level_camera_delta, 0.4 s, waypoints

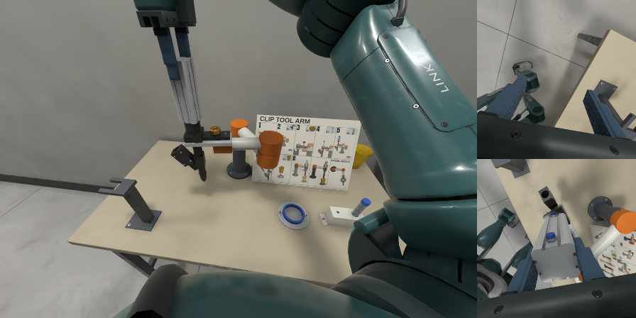R -125 80 386, 0 100 0, 24 0 97, 45. L -473 272 70, 0 100 1, -5 -1 100, 78. Base. Head -22 41. Camera 567, 0 65 76, 100 0 0

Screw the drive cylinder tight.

R499500500500563500490 B500500500
